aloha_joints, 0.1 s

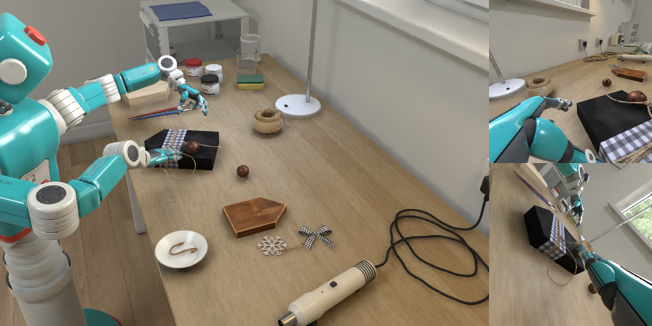R joints 93 -2 -90 95 -117 41 -155, 286 202 51, 4 26 -97, 15 95 26, 19, tips 36 69 49, 18 95 64, 2 101 67, -11 96 64, -26 80 58. L joints -43 65 73 63 -55 80 167, 235 461 81, 30 -69 -66, -92 -39 0, 63, tips 10 7 81, 16 -68 83, 4 -70 83, -6 -26 44, -14 -25 39. Torso joints 195. Camera 853 -563 708, -33 76 -56, 92 40 -1
[-0.758, 1.137, 1.277, 1.095, -0.964, 1.391, 2.923, 1.00, 0.010, 0.007, 0.081, 0.016, -0.068, 0.083, 0.004, -0.070, 0.083, -0.006, -0.026, 0.044, -0.014, -0.025, 0.039, 1.620, -0.038, -1.579, 1.654, -2.039, 0.713, -2.708, 0.30, 0.036, 0.069, 0.049, 0.018, 0.095, 0.064, 0.002, 0.101, 0.067, -0.011, 0.096, 0.064, -0.026, 0.080, 0.058, 0.195]

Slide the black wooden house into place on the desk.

[-0.717, 1.120, 1.166, 1.070, -0.936, 1.351, 2.851, 1.00, 0.010, 0.007, 0.081, 0.016, -0.070, 0.083, 0.004, -0.070, 0.083, -0.006, -0.026, 0.043, -0.014, -0.026, 0.039, 1.556, -0.046, -1.624, 1.628, -2.109, 0.672, -2.702, 0.30, 0.037, 0.069, 0.049, 0.018, 0.094, 0.064, 0.002, 0.101, 0.067, -0.011, 0.096, 0.064, -0.026, 0.081, 0.056, 0.195]
